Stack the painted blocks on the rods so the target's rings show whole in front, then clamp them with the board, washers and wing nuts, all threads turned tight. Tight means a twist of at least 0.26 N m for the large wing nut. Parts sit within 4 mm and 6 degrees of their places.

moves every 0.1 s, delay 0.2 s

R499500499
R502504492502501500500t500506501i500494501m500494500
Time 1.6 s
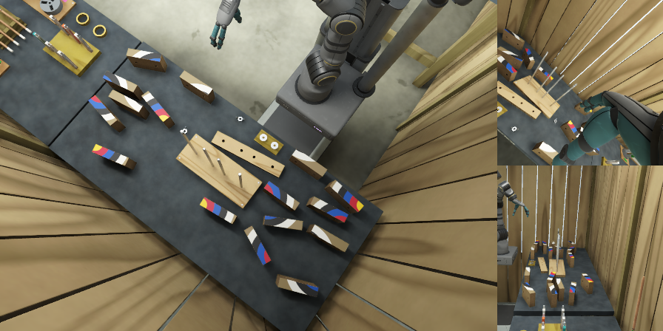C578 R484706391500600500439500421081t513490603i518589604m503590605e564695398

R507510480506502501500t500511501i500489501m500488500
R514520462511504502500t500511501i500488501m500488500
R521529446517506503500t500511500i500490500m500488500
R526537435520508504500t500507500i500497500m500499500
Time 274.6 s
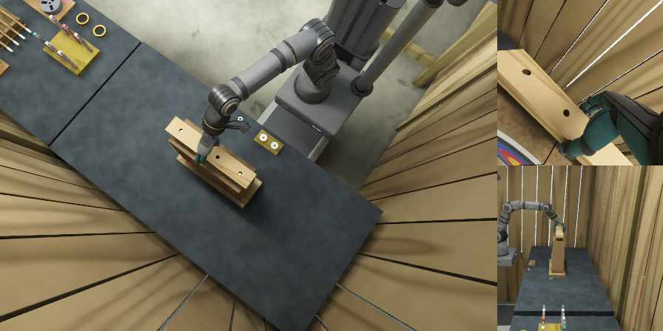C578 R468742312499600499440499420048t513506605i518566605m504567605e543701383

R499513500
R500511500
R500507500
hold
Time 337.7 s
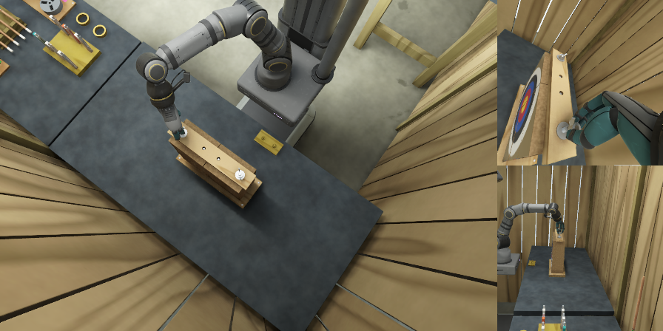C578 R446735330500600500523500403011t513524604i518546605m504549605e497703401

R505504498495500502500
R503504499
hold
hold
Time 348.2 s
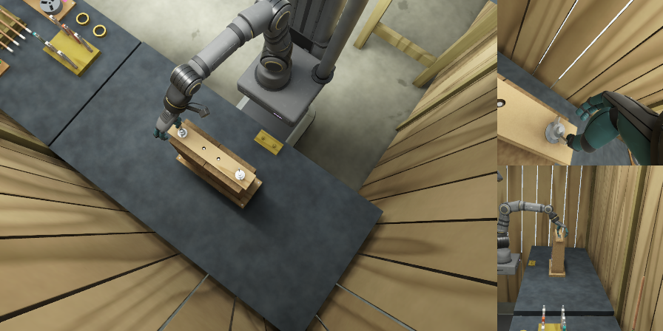C578 R440739330500600500422500437036t509518604i518567605m504566605e516698402

R511500487t502493501
R506500486t503494500
R501500487t504496500
R499500491
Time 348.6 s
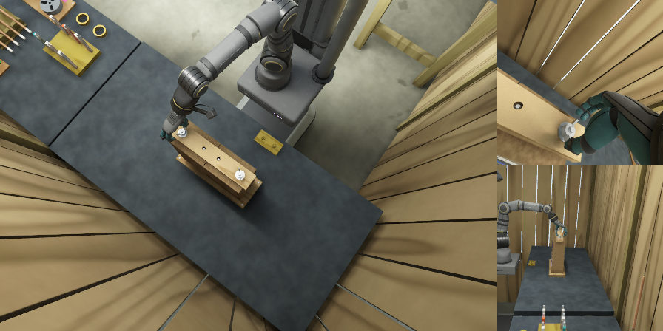C578 R445739327500600500423500437042t509512604i518567605m504566605e517698402

Rt505499500
Rt505501500
hold
R500500499t505502501
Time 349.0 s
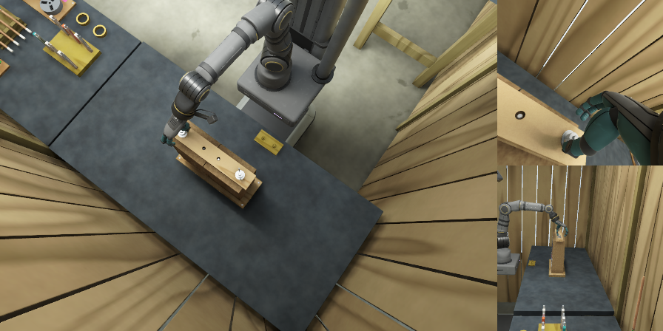C578 R445740325500600500423500437045t510509604i518567605m504566605e515698402

Rt505503501
hold
Rt505503500
hold
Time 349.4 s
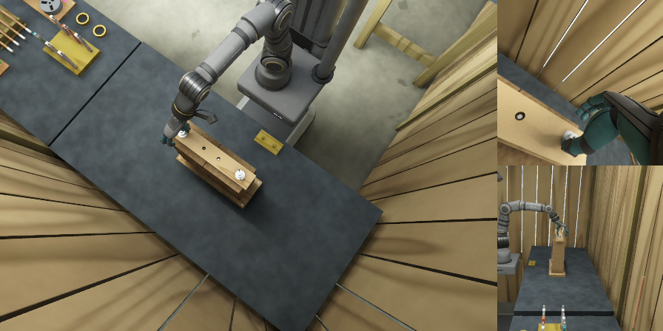C578 R445740325500600500423500437044t512510605i518567605m504566605e515698402

hold
Rt504502500
hold
R500500498t503502500
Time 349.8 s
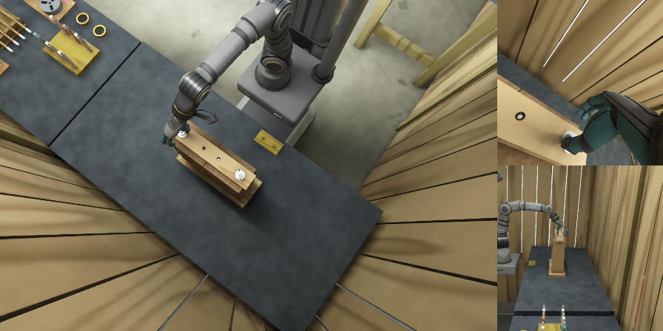C578 R445740325500600500423500437042t513512605i518567605m504566605e515698402

R499501495
R497501492
R494501491
R492500491
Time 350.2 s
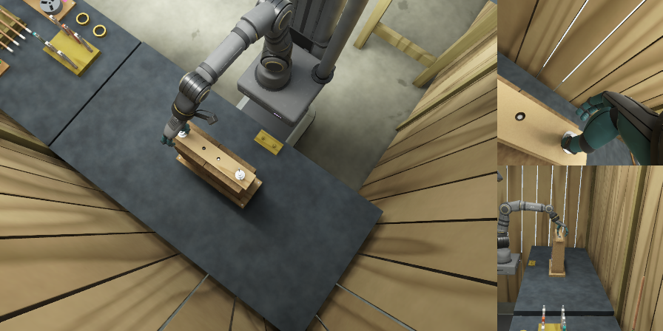C578 R445740324500600500423500437042t513512605i518567605m504566605e513699402

R490500492
R489500494e480505502
R488500497t502504499
R489501499
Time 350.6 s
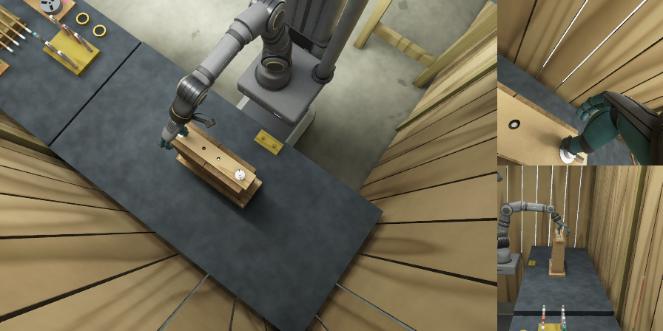C578 R443740322500600500423500437044t514510605i518567605m504566605e508700402

R491500500
Rt500506499
Rt499506500
Rt498506500
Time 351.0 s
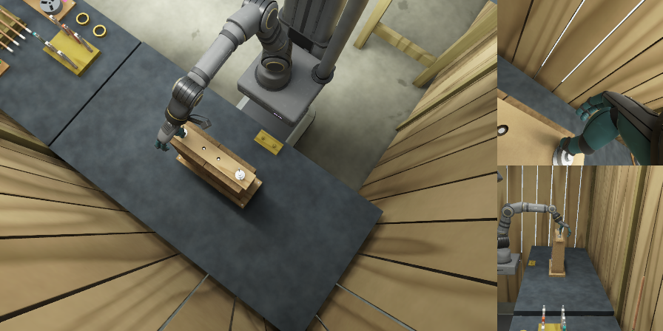C578 R440740321500600500423500437044t516510604i518567605m504566605e504701403

Rt497506500
Rt497506500
Rt497506500
hold
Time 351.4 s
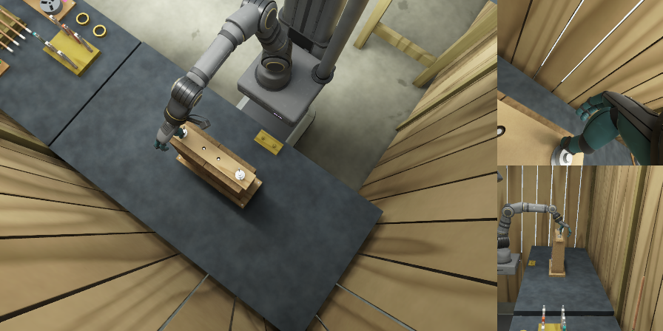C578 R440740321500600500423500437042t514512604i518567605m504566605e504701403

hold
hold
hold
R496500501
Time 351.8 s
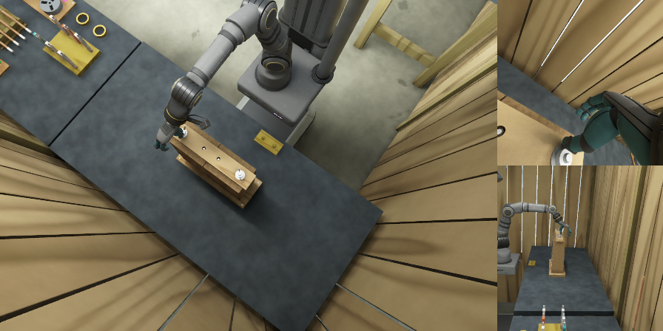C578 R440740321500600500423500437041t513513605i518567605m504566605e504701403

R495500501t498504499
R494500502
R493500503
R494500504
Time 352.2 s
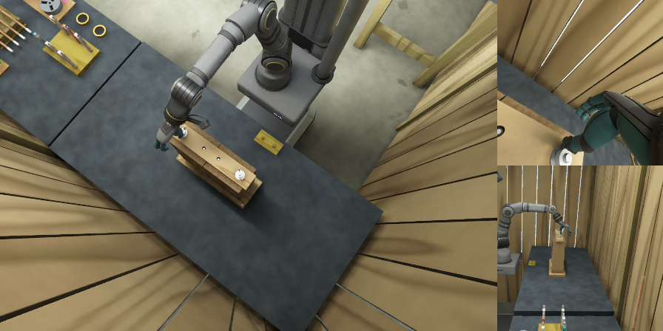C578 R440740321500600500423500437042t513513605i518567605m504566605e504701403

hold
R496500502
hold
hold
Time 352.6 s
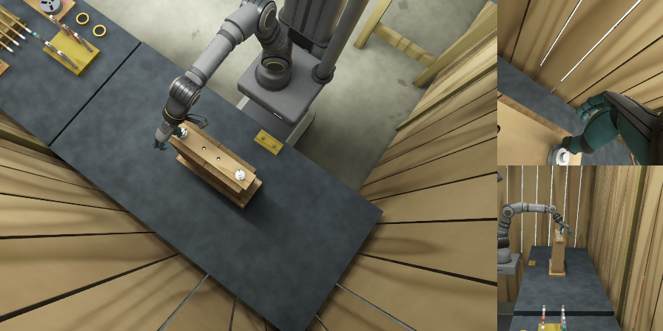C578 R439740322500600500423500437041t514513604i518567605m504566605e504701403

R494500504t497504500
R491500506t496503500
R490500509
R492501510
Rt494503499
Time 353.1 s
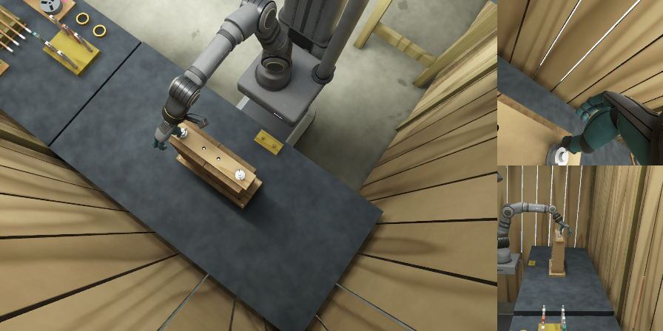C578 R438740322500600500422500437041t515513605i518567605m504566605e503701403

Rt493502499
Rt492501499
Rt491500499
Rt491499500
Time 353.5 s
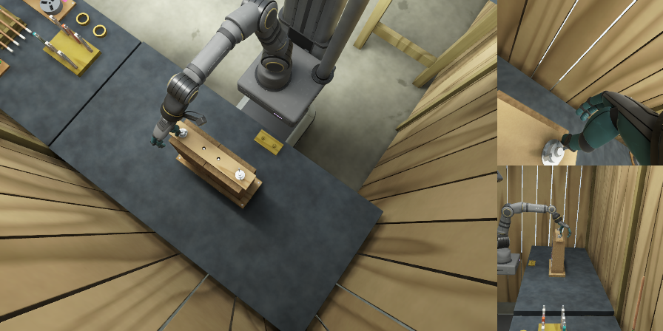C578 R437740324500600500422500437039t516515604i518567605m504566605e504701404

Rt490499500
Rt490498500
Rt489498499
hold
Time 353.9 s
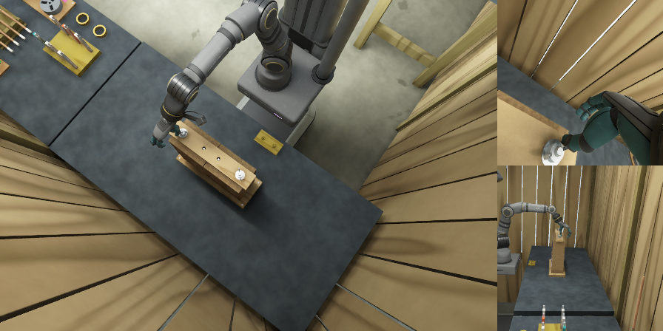C578 R437740324500600500422500437040t515514605i518567605m504566605e504701404

Rt489498499
Rt489497499
Rt489497499
R496500506t489497499
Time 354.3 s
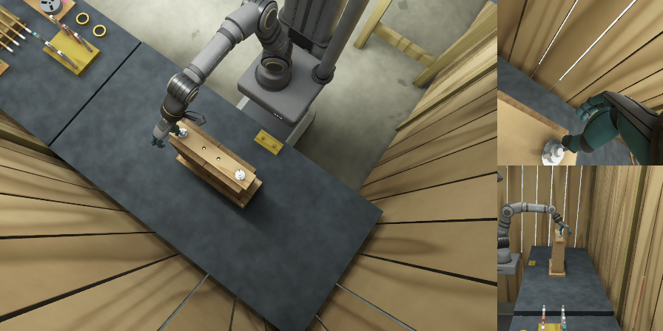C578 R437740324500600500422500437040t514514605i518567605m504566605e504701404

R496500508
R496500509t488496499
hold
hold
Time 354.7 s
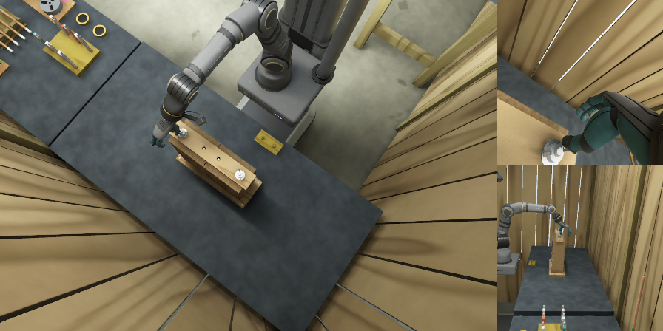C578 R437740324500600500422500437040t514514604i518567605m504566605e505700404

Rt487494498
Rt487493498
hold
Rt487492498
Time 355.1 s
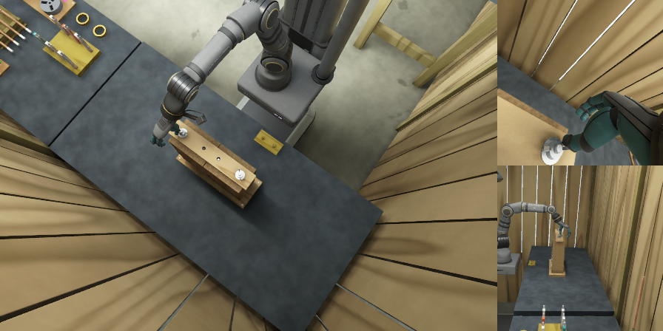C578 R437740325500600500422500437039t514515604i518567605m504566605e505700404

Rt486492499
R497500507t486491499
R498501510
R498501511t486491499
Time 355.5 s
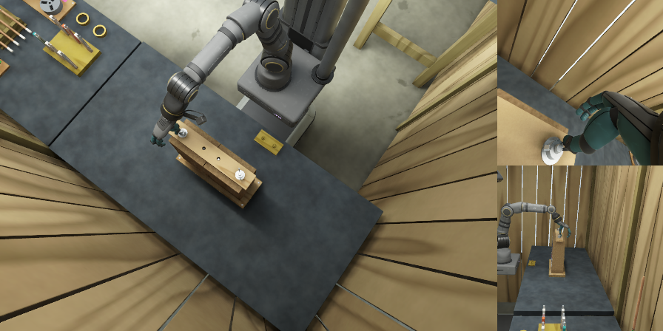C578 R437740325500600500422500437040t513514604i518567605m504566605e505700404

Rt486490498
Rt486488498
Rt486486498
Rt486485498
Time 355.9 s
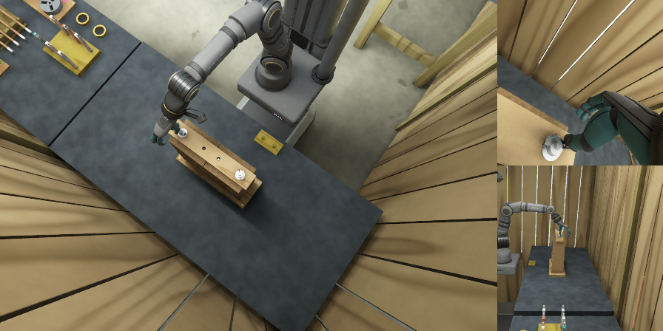C578 R438740326500600500422500437037t513517604i518567605m504566605e507700404

Rt485484498
Rt485484498
Rt485482498i500501500m500502500
R496501505t485475496i500507500m500507500
